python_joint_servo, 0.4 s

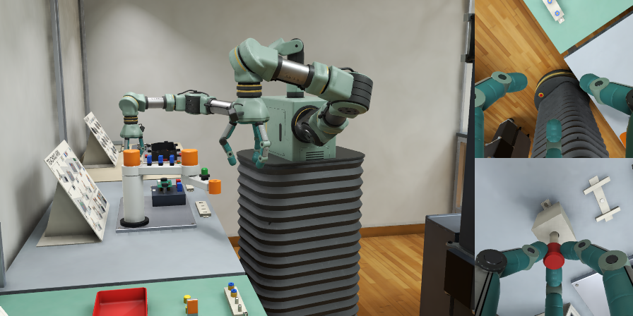R joints 101 62 -102 62 -120 111 34, 520 -556 129, 0 0 -100, -33 94 0, 16, tips 0 -16 146, 14 8 146, -13 8 146. L joints 145 67 -128 83 -122 134 -54, 419 518 299, 0 0 -100, 96 -27 0, 62, tips 0 38 146, 34 -19 147, -34 -19 147. Torso joints 334. Base. Camera 875 1616 522, -36 -92 -18, -93 36 -1
right.servo_j([1.769, 1.074, -1.773, 1.076, -2.103, 1.931, 0.602])
right.gripper.move(0.016)
right.move_thumb(0.000, -0.016, 0.146)
right.move_index(0.014, 0.008, 0.146)
right.move_middle(-0.013, 0.008, 0.146)
left.servo_j([2.539, 1.171, -2.242, 1.451, -2.137, 2.345, -0.944])
left.gripper.move(0.062)
left.move_thumb(0.000, 0.038, 0.146)
left.move_index(0.034, -0.019, 0.147)
left.move_middle(-0.034, -0.019, 0.147)
torso.move(0.334)
base.move(0.000, 0.000, 0.000)

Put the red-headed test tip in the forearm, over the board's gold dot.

right.servo_j([1.966, 1.116, -1.825, 1.248, -2.174, 2.124, 0.557])
right.gripper.move(0.001)
right.move_thumb(0.000, 0.003, 0.136)
right.move_index(-0.009, -0.005, 0.130)
right.move_middle(0.008, -0.005, 0.131)
left.servo_j([2.540, 1.171, -2.242, 1.452, -2.137, 2.346, -0.944])
left.gripper.move(0.061)
left.move_index(0.035, -0.019, 0.146)
